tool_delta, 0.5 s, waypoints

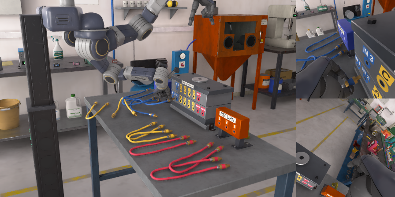R 237 74 1318, 0 100 0, 92 0 40, 72, tips 15 -12 123, 15 106 124, 6 43 74, -10 40 66, -21 39 60. L 120 516 1586, 43 88 19, 41 0 -91, 3, tips 19 -35 124, 15 -61 126, 6 -45 63, -10 -43 56, -22 -42 51. Base. Camera 1445, 0 31 95, 100 0 0

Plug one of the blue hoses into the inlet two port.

R500500500500500500499t500500500i500500500m500500500r500500500l500500500 L505505503498494504497t501477491i505525490m500500500r500500500l501501501 B500500500
